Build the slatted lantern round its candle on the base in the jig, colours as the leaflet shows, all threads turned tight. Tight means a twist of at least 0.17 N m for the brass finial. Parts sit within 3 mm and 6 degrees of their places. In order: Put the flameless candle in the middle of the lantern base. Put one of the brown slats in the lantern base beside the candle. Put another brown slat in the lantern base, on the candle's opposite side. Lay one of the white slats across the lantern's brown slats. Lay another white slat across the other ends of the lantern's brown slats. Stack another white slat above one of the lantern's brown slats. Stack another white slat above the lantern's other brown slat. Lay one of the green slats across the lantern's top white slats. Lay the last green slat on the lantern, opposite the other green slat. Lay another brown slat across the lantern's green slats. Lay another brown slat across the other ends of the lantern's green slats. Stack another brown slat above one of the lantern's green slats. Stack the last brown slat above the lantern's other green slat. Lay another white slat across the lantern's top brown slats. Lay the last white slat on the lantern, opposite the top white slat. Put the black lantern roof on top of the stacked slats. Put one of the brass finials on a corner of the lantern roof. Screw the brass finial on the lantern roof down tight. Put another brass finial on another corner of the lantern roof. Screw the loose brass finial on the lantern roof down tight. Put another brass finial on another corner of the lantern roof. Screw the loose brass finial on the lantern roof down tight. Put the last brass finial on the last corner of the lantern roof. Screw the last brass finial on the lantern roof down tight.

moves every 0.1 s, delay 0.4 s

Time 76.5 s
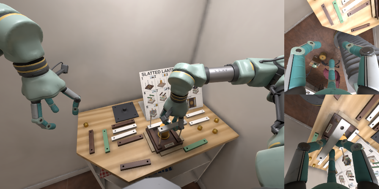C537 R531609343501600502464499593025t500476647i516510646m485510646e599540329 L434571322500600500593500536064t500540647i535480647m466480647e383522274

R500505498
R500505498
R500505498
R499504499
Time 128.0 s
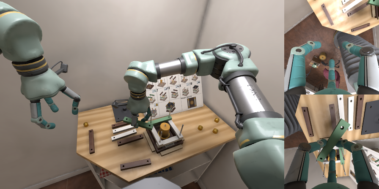C537 R497607347499600501528499596024t500477647i515511645m486511645e567536343 L434571322500600500593500536064t500540647i535480647m466480647e384521274

R534510498499479499500
R518514499500485500500
R506511499500491500500
R501505499
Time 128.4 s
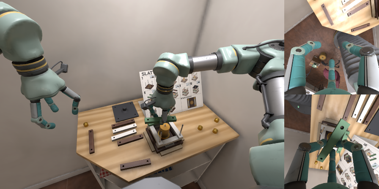C537 R521602346500600501487499599024t500477647i515511645m486511645e590532333 L434571322500600500593500536064t500540647i535480647m466480647e383521274

hold
R500499498500501499500
R500498498
hold
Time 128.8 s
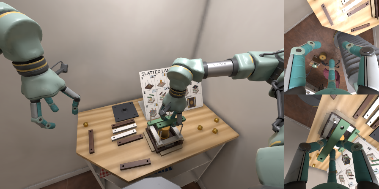C537 R530606346499600500467500594024t500477647i515511645m486511645e598535329 L434571322500600500593500536064t500540647i535480647m466480647e383521274

hold
hold
hold
R498498499
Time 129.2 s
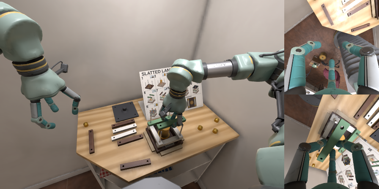C537 R531607346500600500466500594024t500477647i515511645m486511645e598535329 L434571322500600500593500536064t500540647i535480647m466480647e383521274

hold
hold
R499499498
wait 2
Rm502495498
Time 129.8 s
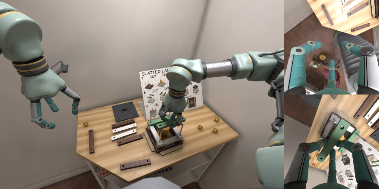C537 R530607346500600500466500594024t500477647i515511645m486511645e597535330 L434571322500600500593500536064t500540647i535480647m466480647e383521274

R500498498
R501499496
R502500494
R502500492500500501500
R502500492
R502500493
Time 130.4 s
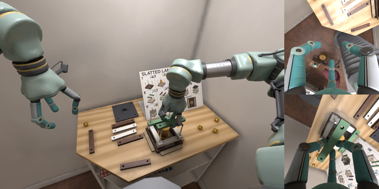C537 R530607346500600500466500594024t500477647i515511645m486511645e597535330 L434571322500600500593500536064t500540647i535480647m466480647e383521274

R502501494
R502502495
R501504496
R500505498
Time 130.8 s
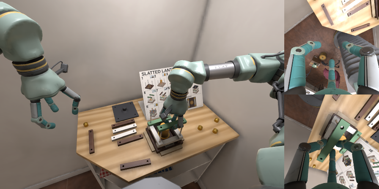C537 R531607344499600500466500594024t500477647i515511645m486511645e599536329 L434571322500600500593500536064t500540647i535480647m466480647e383521274

R499506499
R499505499
R500505498
R500505498
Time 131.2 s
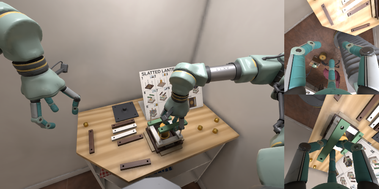C537 R532609342499600500466500594024t500477647i515511645m486511645e600537328 L434571322500600500593500536064t500540647i535480647m466480647e383521274

R500505498
R499504499
R499502499
hold
